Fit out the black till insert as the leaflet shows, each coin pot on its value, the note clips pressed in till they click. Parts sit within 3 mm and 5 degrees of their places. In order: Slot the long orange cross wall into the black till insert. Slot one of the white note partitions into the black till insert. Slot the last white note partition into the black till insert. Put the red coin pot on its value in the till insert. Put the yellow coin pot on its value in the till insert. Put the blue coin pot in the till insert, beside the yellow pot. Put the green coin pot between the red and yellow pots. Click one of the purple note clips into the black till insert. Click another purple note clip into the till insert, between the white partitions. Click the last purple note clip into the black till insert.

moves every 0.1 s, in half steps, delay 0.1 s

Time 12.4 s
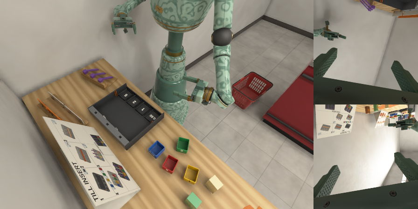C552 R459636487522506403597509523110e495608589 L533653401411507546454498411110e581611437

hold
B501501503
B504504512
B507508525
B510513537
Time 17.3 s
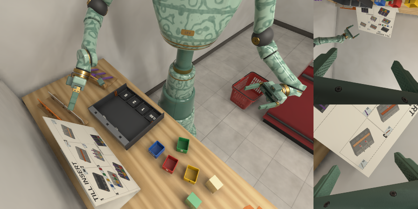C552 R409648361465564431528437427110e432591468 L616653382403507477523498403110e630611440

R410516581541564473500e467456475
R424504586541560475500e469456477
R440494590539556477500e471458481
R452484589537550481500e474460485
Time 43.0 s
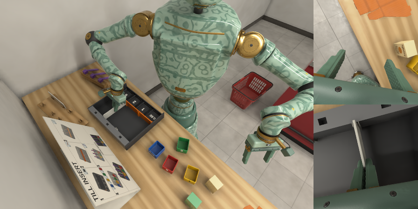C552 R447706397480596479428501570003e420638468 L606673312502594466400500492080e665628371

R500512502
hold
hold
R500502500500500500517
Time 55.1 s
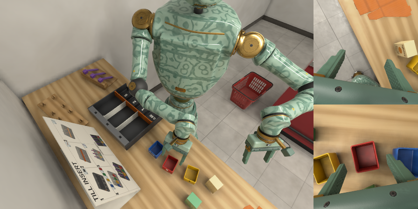C552 R524699323484594470413501550080e484651392 L606673312502594466400500492080e665628371

R494540488
R496534490
R496524494498500500471
R498512498
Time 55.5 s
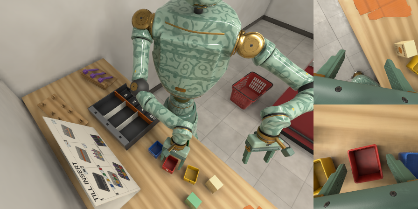C552 R523706320484594470413501550070e485652393 L606673312502594466400500492080e665628371

R498502500500500500500
hold
R500496500
R500484500
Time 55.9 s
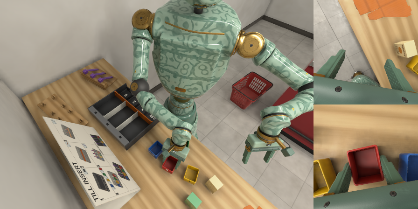C552 R523707320484594470413501550055e485652393 L606673312502594466400500492080e665628371

R500468500
R500446500
R496428504
R481420523500498500500e462490497
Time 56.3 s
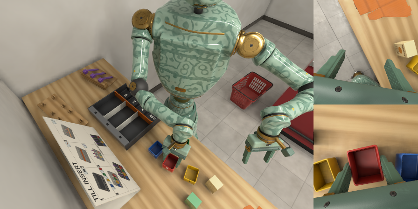C552 R523696321484594469413502550055e484650392 L606673312502594466400500492080e665628371

R461424543500496500500
R438450564502492500500
R422484580502490500500
R416500588502490500500
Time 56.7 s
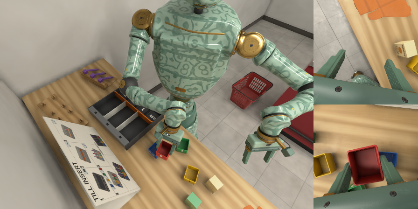C552 R511685334487594468410502544055e467653398 L606673312502594466400499492080e665628371

R416502588502490502500
R418502586504490502500
R418502588504490500500
R416504590502490500500
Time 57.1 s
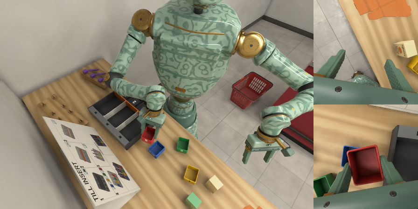C552 R493685352489594467407502537055e446656414 L606673312502594466400499492080e665628371

R416504588502490500500
R424502580502490500500
R434502572502492500500
R451502553502494502500e462484571
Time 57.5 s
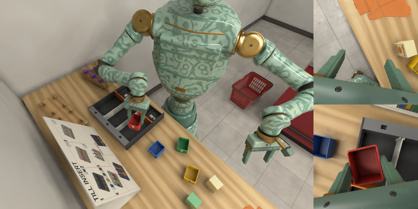C552 R477685370491594466405502530055e430652435 L606673312502594466400500492080e665628371

R469502535502496502500e479490547
R484500516502498500500
hold
hold
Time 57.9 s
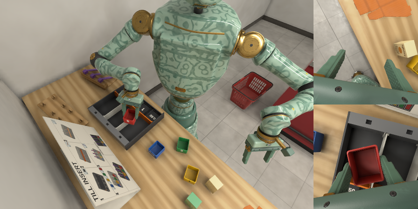C552 R473685374492594467404501528055e427651441 L606673312502594466400500492080e665628371

R500500502
B500500499
B498500492
B495501479
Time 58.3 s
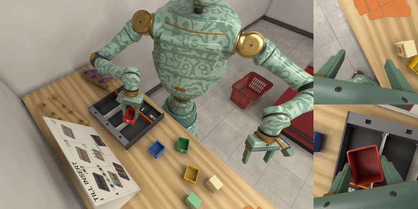C552 R472685375491594467404501529055e427651443 L605673312502594466400500493080e664628370

B491501464
B488502451
B485502440
B483503433
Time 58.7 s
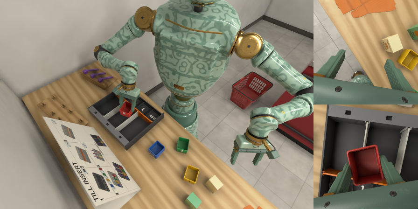C552 R465685391487594469409501542055e430651465 L588673310497594466400500507080e655628360

B482503429
B483503430
B484503433
B485503440
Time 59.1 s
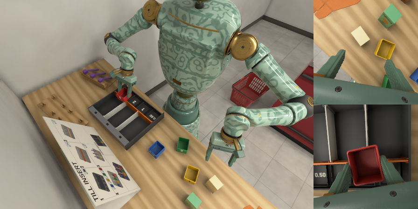C552 R459685417481594472420501560055e441651496 L562672312490594467404500528080e638628346

B487502449
B491501461
B494500476
hold
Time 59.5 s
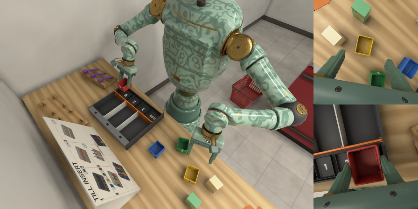C552 R458685432477594475428501569055e448651511 L548672315486594468408500539080e628628341

hold
hold
hold
hold
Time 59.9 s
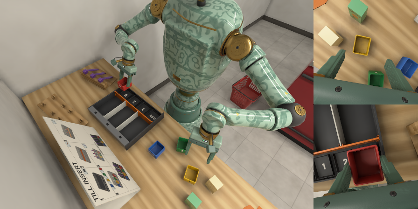C552 R458685433477594475428501570055e450651513 L547673316486594469408500540080e627628341

R500502500
R498516498
R496530498500500502500
R494536498
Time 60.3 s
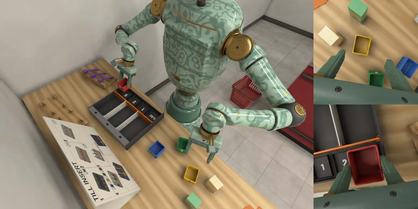C552 R458689432477594475428501570055e451652514 L547673316486594469408500540080e627628341

R498536500
R500536500
R502536500
R502538502
